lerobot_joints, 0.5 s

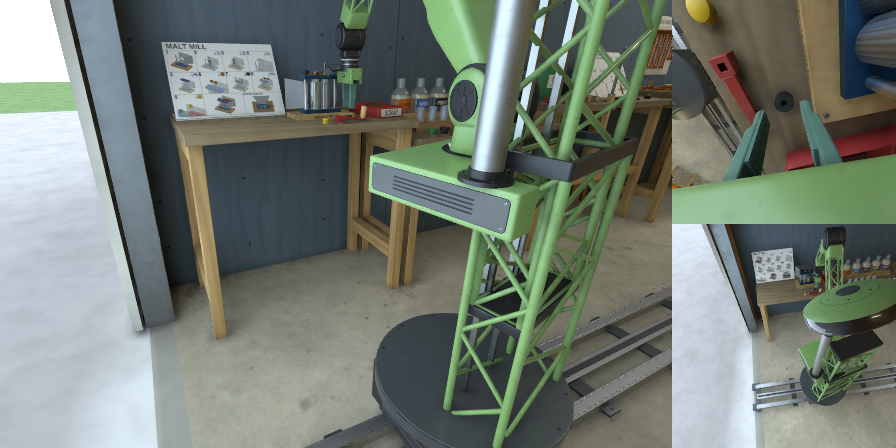R joints 18 38 111 0 31 -94, 758 -228 845, 0 0 -100, 97 -24 0, 40. Torso joints 561. Base. Camera -367 773 1018, 70 -59 -40, -64 -77 1
{"j1.pos": 18.1, "j2.pos": 37.7, "j3.pos": 111.5, "j4.pos": -0.1, "j5.pos": 30.8, "j6.pos": -94.1, "grip.pos": 39, "t1.pos": 560.5, "forward.pos": 0.0, "left.pos": 0.0, "turn_left.pos": 0.0}

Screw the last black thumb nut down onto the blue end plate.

{"j1.pos": 18.1, "j2.pos": 38.3, "j3.pos": 111.6, "j4.pos": -0.1, "j5.pos": 30.1, "j6.pos": -94.8, "grip.pos": 39, "t1.pos": 560.2, "forward.pos": 0.1, "left.pos": 0.2, "turn_left.pos": 0.0}
